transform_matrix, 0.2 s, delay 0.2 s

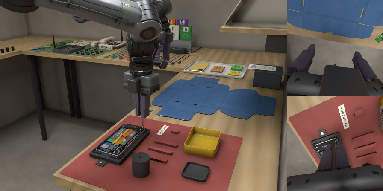R 424 -101 77, 0 0 -100, 99 -16 0, 12. L 330 260 140, 0 0 -100, 0 -100 0, 94. Base. Camera 765 -754 426, -42 83 -37, 89 45 -2
right matrix: 0.160 0.987 -0.003 0.424 0.987 -0.160 0.001 -0.101 0.000 -0.003 -1.000 0.077; gripper: 0.012
left matrix: 1.000 0.000 0.000 0.330 0.000 -1.000 0.000 0.260 0.000 0.000 -1.000 0.140; gripper: 0.094
base: 0.000 0.000 0.000

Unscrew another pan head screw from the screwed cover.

right matrix: 0.762 0.648 -0.001 0.417 0.648 -0.762 0.001 -0.102 0.000 -0.001 -1.000 0.078; gripper: 0.000
left matrix: 1.000 0.000 -0.001 0.330 0.000 -1.000 -0.001 0.260 -0.001 0.001 -1.000 0.140
